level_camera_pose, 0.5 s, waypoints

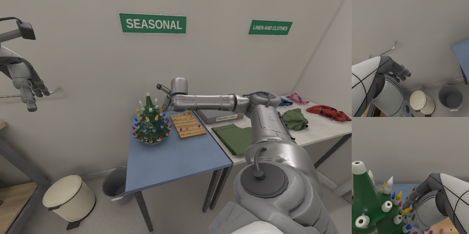R -69 350 632, -44 89 10, 18 -2 98, 4, tips 17 41 134, 26 63 136, 6 59 134, -11 46 61. L -406 145 322, 0 100 0, 61 0 -80, 104, tips 9 10 133, 25 -112 135, 6 -113 135, -11 -113 131. Base. Head -37 33. Camera 589, 0 55 84, 100 0 0
R483587408456589510518498598004t500500500i500500500m500500500r500500500 L399536330500600500561500420104t500500500i500500500m500500500r500500500 B500500500 E500500

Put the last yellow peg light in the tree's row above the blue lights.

R481591408456589509518498598000t499505498i498495498m500501500r500499503
